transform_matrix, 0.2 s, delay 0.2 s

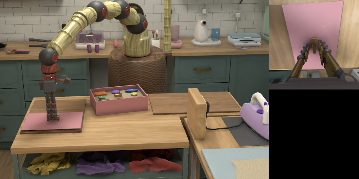R 737 -400 55, -1 0 -100, 100 5 -1, 30. Camera 2557 -10 829, -94 0 -34, 0 100 -1
matrix: -0.050 0.999 -0.012 0.737 0.999 0.050 -0.001 -0.400 0.000 -0.012 -1.000 0.055; gripper: 0.030

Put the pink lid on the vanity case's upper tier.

matrix: -0.050 0.999 -0.009 0.738 0.999 0.050 0.002 -0.400 0.003 -0.009 -1.000 0.048; gripper: 0.000
